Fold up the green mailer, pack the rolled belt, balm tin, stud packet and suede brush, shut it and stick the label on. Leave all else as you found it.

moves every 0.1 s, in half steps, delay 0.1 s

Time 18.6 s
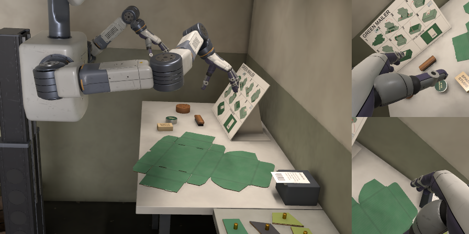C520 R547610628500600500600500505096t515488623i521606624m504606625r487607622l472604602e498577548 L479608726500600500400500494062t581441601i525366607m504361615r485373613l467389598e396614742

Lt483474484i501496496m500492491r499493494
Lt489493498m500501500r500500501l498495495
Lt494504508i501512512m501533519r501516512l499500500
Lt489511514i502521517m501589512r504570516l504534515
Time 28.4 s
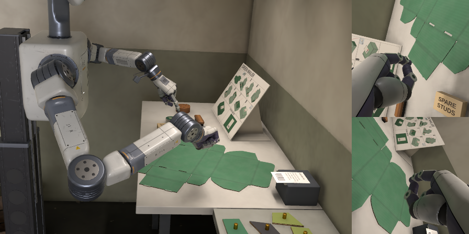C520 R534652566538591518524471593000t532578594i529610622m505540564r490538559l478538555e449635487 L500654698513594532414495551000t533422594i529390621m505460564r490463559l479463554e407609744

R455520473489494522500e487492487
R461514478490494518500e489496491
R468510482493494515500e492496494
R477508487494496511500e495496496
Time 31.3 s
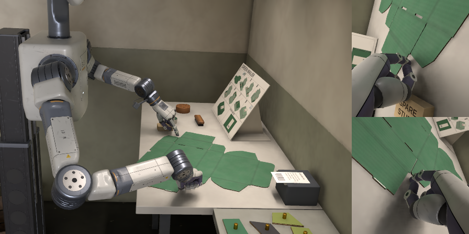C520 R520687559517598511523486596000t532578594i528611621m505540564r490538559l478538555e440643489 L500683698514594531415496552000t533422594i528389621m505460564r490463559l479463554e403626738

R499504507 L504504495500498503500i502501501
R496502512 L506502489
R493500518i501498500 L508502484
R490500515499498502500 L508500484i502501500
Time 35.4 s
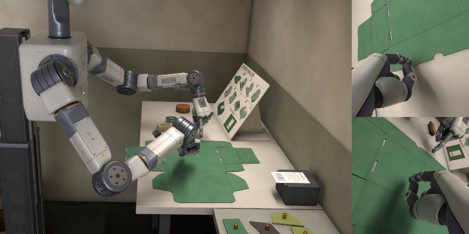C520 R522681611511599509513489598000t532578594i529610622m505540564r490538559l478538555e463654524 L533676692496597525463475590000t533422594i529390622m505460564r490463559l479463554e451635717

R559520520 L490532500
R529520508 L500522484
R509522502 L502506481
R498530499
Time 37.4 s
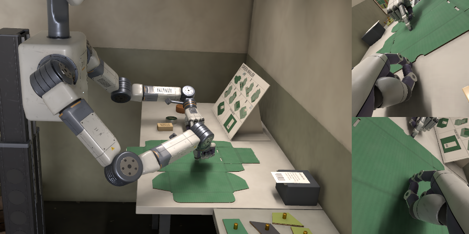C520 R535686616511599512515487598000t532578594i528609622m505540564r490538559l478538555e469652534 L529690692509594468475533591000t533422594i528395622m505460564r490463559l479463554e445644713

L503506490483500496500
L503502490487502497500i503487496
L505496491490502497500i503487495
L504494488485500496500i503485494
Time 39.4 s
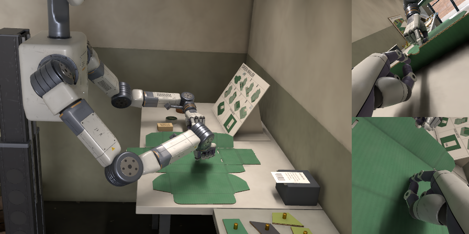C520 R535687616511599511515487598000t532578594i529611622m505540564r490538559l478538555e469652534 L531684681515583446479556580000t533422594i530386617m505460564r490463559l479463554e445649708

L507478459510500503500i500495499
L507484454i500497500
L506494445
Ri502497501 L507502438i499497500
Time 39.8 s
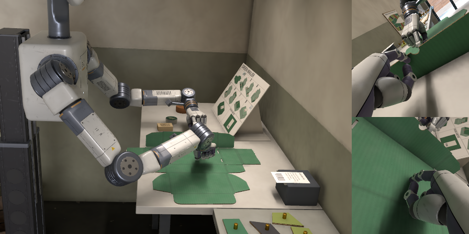C520 R535686616511599511516487598000t532578594i529610621m505540564r490538559l478538555e469652534 L531680674513586451478550584000t533422594i530386617m505460564r490463559l479463554e444649708

L506516435496500499500
L507526441491500498500i499497500
L506524461
Ri501496501 L505510481i500496499
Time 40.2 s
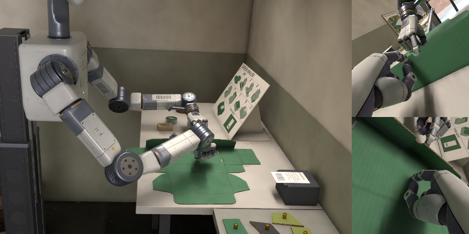C520 R535687616511599511516487598000t532578594i529611621m505540564r490538559l478538555e469652534 L532682663514585449478553582000t533422594i529389619m505460564r490463559l479463554e444653703

Li500499501
L501502498i500502501
Ri501495502 Li500501501
hold
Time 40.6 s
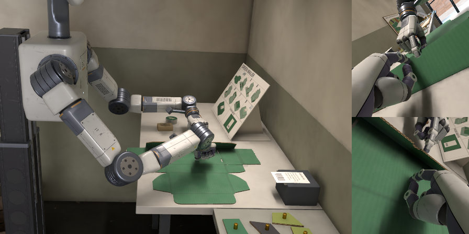C520 R535687616511599511516487598000t532578594i529611621m505540564r490538559l478538555e469652534 L532683661514584447479554581000t533422594i529385619m505460564r490463559l479463554e444654702

Li501500500
Li501502501
Li501503501
Ri502494502
Li501504502
Li501504502
Li501505502
Ri501494502 L499498507i500506502
L499488523506500502500i500506502e498486522
L498480537509500502500i500506502
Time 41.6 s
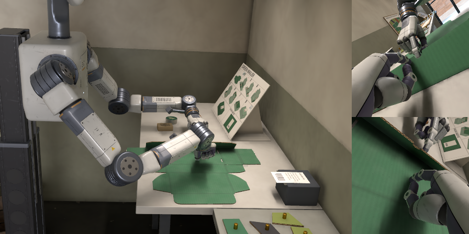C520 R535687616511599511516487598000t532578594i529610621m505540564r490538559l478538555e469652534 L532682661514584447478554581000t533422594i529389621m505460564r490463559l479463554e444654702

L499482546509500502500i500505502
Ri501494503 L498492547
L499500548
L501490540i500499500
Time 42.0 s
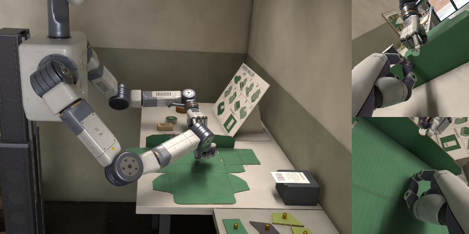C520 R535686616511599511516487598000t532578594i529610621m505540564r490538559l478538555e469652534 L531680670513586451478550583000t533422594i529394623m505460564r490463559l479463554e444650707

Ri501495502 L501462521
R497502495 L493442486510498500500
R495478483 L479436447525492505500i499498499
R495466455489500504500 L464444411538488508500i500497499
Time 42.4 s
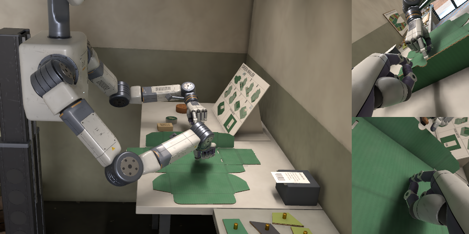C520 R535686615510599511515488598000t532578594i529609622m505540564r490538559l478538555e469652534 L531672672513588455476547585000t533422594i529393623m505460564r490463559l479463554e443648710

R494468415486500504500i500498500 L453452390545486508500i500497499
R493482386485500506500i499503498 L451462377549486509500
R492490374485500506500i499504498 L454470372548486508500
R493492376486500507500 L467488373539488506500
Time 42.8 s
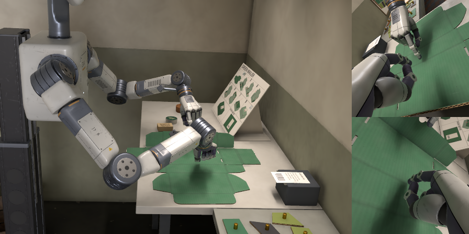C520 R534681598507600502516497599000t532578594i529607622m505540564r490538559l478538555e468649524 L521663651510599487466516593000t533422594i529390622m505460564r490463559l479463554e441646714

R493492376485500506500 L483512372525490505500
R492492377485500506500i500501500 L496530375512494502500
R492492377485500506500 L505542380
R492492377485500509500 L509548381500500500500
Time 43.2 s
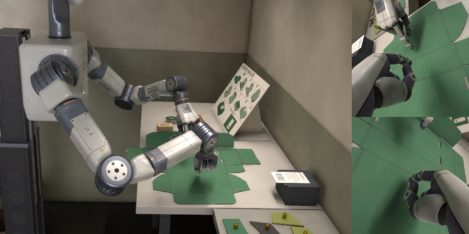C520 R532679572504600492516507598000t532578594i529610622m505540564r490538559l478538555e464644509 L518666627508600503461500592000t533422594i529390622m505460564r490463559l479463554e452648702

R492492377485500509500 L512550381
R495492377486500507500 L509554394
R493492376485500506500 L506556417
R492494380485500506500 L503548448
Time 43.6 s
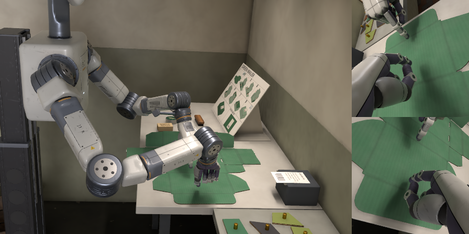C520 R530677547499598483515517597000t532578594i529610622m505540564r490538559l478538555e460638497 L520676604507600504461500592000t533422594i529390622m505460564r490463559l479463554e458652685

R492500390488500505500 L502526478
R493512420491500505500
R497528459
R499530494 L499504502
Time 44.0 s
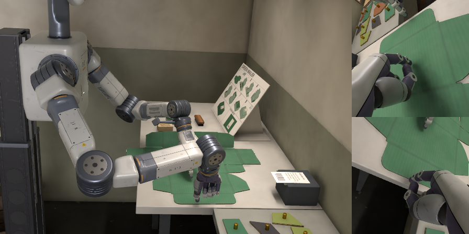C520 R529678527496597475514525596000t532578594i529610622m505540564r490538559l478538555e455632489 L521681599508600503461500592000t533422594i529390622m505460564r490463559l479463554e458654680

R499520514 L500510500
R499508517 L500520500
R498504512 L500530500
R499504504i500501499 L502528501
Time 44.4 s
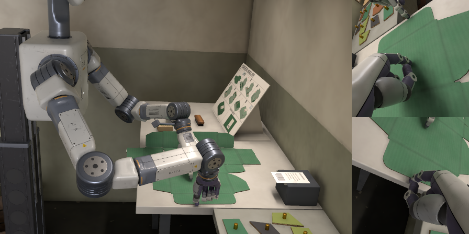C520 R528681529496597475514525596000t532578594i528608622m505540564r490538559l478538555e455633490 L520684599508600503461500592000t533422594i529390622m505460564r490463559l479463554e457655680

Ri500502499 L502518501
R502508504i501502499
R502510507i501503499 Li499501500
R501516506506500499500 L501514498
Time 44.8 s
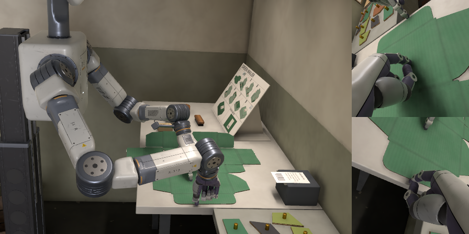C520 R528681529496597475515525596000t532578594i528607622m505540564r490538559l478538555e455634490 L521685599509600501461503592000t533422594i529389621m505460564r490463559l479463554e456656680

R499524502518500497500i501506498 L501514496
R498530499529500496500i502507497
R500534497534500497500i502508497 Li500501500
R500534497537500496500
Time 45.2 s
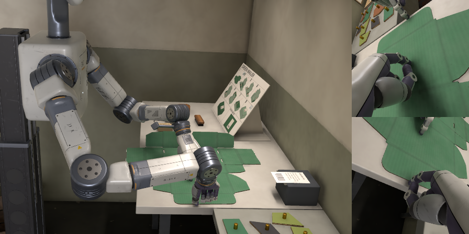C520 R528683530499600490515510598000t532578594i527603623m505540564r490538559l478538555e452635489 L520685599509600500461503592000t533422594i528390621m505460564r490463559l479463554e456656680

R500536500538500495500i502510497 Li500501501
R499536502536500494500i502511496 Li501500501
R500536503535500495500i502512496
R501532506532498495500i503513495
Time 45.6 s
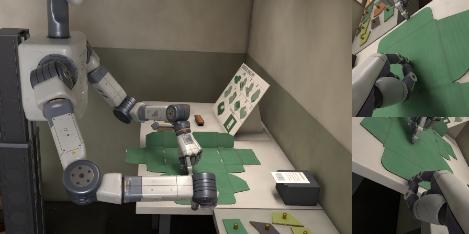C520 R528688529503598518516482597000t532578594i528604623m505540564r490538559l478538555e447640490 L521685599509600500461503592000t533422594i528391622m505460564r490463559l479463554e456656680

R502526510529498496500i503513495
R501520511527500496500i503513495
R501512511521500496500i503514495
R503506513515498497500i503515494 Li501499499
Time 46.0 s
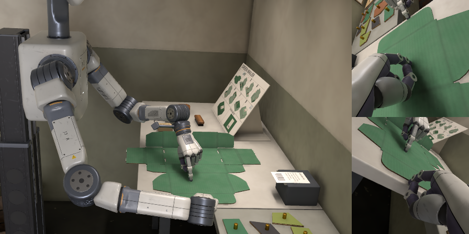C520 R528691530506592539515460591000t532578594i528604623m505540564r490538559l478538555e447644494 L521685599509600500461503592000t533422594i529391622m505460564r490463559l479463554e456656680

R501502514511498499500i503516494
R501498514511500499500i503516493 Li501498499
R501496514515500497500i503516493
R503494515517500495500i503515493 L500514500
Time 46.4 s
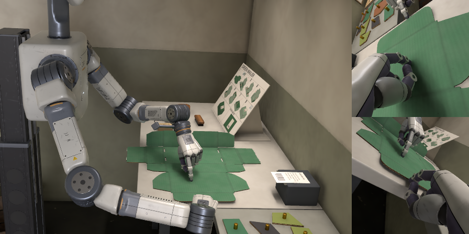C520 R528691532507587548513452586000t532578594i530615619m505540564r490538559l478538555e447646496 L521685599509600500461503592000t533422594i529389621m505460564r490463559l479463554e456656680

R502492507513500497500i499496502
R502492504508500499500i498490505
R500496503i497489506 Li500502501
R502500501
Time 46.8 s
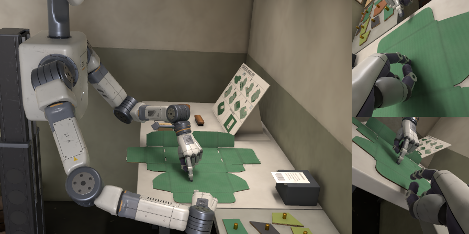C520 R528689534508583555513445582000t532578594i530614619m505540564r490538559l478538555e447647497 L521685599509600500461503592000t533422594i529389621m505460564r490463559l479463554e456656680

Li500502501
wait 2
Li500503501
R503502500
R504504498
Li500503502
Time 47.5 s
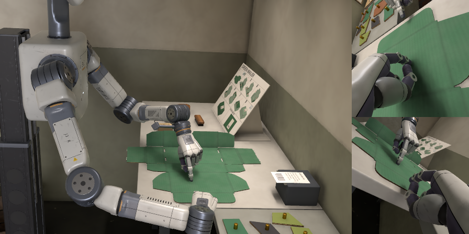C520 R528689534508583555513445582000t532578594i528610622m505540564r490538559l478538555e447648497 L521685599509600500461503592000t533422594i529389621m505460564r490463559l479463554e456656680

hold
hold
R503486497476500504500 L499504504i500502501
R504472493452500508500 L499494507i500501500
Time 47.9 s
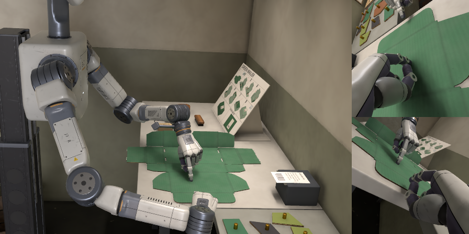C520 R528689534508584554513445583000t532578594i528610622m505540564r490538559l478538555e447647498 L521685599509600500461503592000t533422594i529390622m505460564r490463559l479463554e456656680

R503462490441500509500 L500482510i500501500
R499464492440500510500 L500476510
R501464493438500509500 L499482507i500501500
R501466493438500509500 Li500500499
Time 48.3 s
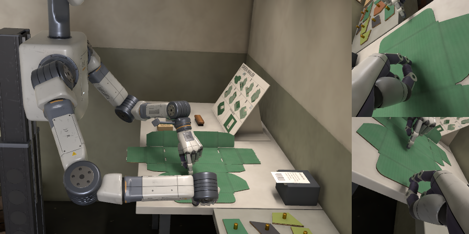C520 R528683530502599516515484597000t532578594i528610622m505540564r490538559l478538555e447640490 L521682601508600503461501592000t533422594i529390622m505460564r490463559l479463554e457655681

R501474493441500509500
R501486493447500508500 Li500499500
R501506496465500505500
R500522503485500503500
